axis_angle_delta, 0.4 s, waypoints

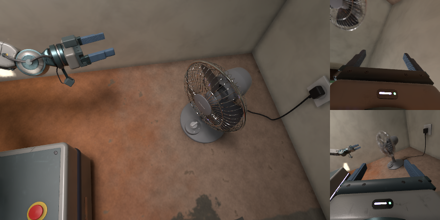R 681 -153 315, 9 99 -7, 95 -10 -28, 110. L 398 488 345, 96 27 -6, -28 89 -35, 110. Camera 480 23 832, 12 40 -91, 98 -18 5

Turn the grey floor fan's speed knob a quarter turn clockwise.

right position: 0.0 0.0 0.0; rotation: 0.50 -0.83 -0.24 0.1
left position: 2.4 -2.7 -1.4; rotation: -0.76 -0.30 0.58 31.3
